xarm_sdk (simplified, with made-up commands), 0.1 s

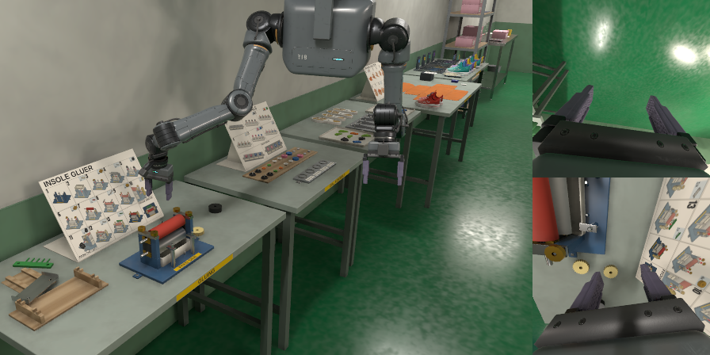R 435 -509 169, -10 -10 -99, 8 -99 9, 66. L 417 279 328, 34 8 -94, 2 100 9, 94. Base. Camera 1863 321 908, -89 -26 -38, -29 96 2
right.set_servo_cartesian([434.7, -509.0, 168.7, 174.6, 6.4, 4.0])
right.set_gripper_position(601)
left.set_servo_cartesian([417.1, 279.1, 327.6, 174.2, 19.9, 177.0])
left.set_gripper_position(850)
base.move(0.0, 0.0, 0.0)

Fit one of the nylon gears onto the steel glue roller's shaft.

right.set_servo_cartesian([425.2, -505.6, 158.7, 176.6, 10.0, 27.2])
left.set_servo_cartesian([417.0, 279.2, 327.6, 174.2, 19.9, 177.0])
base.move(0.3, 0.2, 0.0)
